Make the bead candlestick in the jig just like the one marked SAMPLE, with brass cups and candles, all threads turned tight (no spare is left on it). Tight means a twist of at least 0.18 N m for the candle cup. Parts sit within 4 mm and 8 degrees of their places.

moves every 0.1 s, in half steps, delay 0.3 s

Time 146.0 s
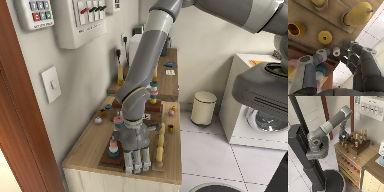C529 R493636373500600500529500404034t500470676i530527678m500527678r470527678e533493425

hold
Rt500504500i500497500m500496500r500497500
Rt500510500i500491500m500495500r500491500
hold
Rt500505500i500496500m500495500r500496500
Rt500504500i500497500m500495500r500497500
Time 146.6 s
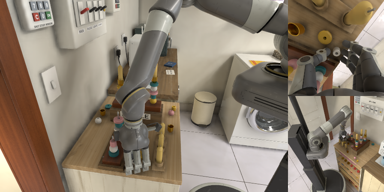C529 R493636373500600500529500404031t500471676i530526678m500526678r470526678e533493425

Rt500501499i500501500m500499499r500501500
Rt500505498i500499500m500498499r500498500
Rt500508497i500497499m500497498r500497499
R500498500m500495498
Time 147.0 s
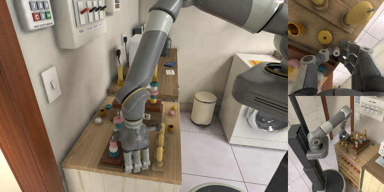C529 R493636373500600500529500404021t500478676i530519678m500522678r470519678e533493425

R500488500i500497499r500497499
R501474502m500493498e510486510
R499448507m500492498e521468518
R496422514500502500500i500499500e531450520
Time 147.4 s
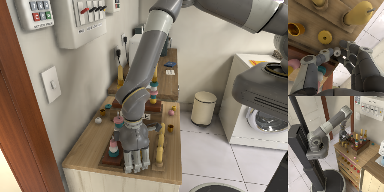C529 R493636373500600500529500404020t500481675i530517677m500524678r470517677e534493425

R490402524e543438525
R487396534500502500500e550440530
R481396544499502498500
R476398552497502499500
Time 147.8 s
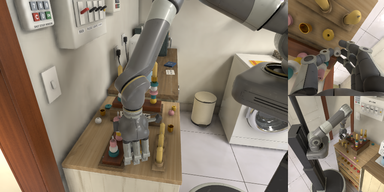C529 R492619376499600500528500404019t500481675i530516677m500524678r470515677e541482429

R469404560496502497500
R463416566496500497500
R455436565495498498500
R455456560494498497500
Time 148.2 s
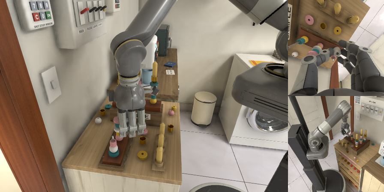C529 R488599385499600499527499404019t500481675i530515677m500524678r470515677e552471437

R465478544
R479496525497498499500
R491502509
hold
